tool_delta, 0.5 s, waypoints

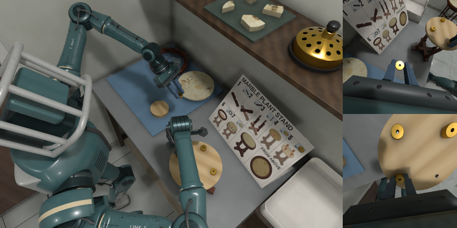R 23 844 381, 0 100 -1, 48 -1 -88, 23. L 28 803 644, 53 75 -39, -60 1 -80, 22. Base. Camera 1073, -1 83 56, 100 1 0

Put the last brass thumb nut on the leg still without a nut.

R500500502500500512490 L500501499500500500478 B500500500
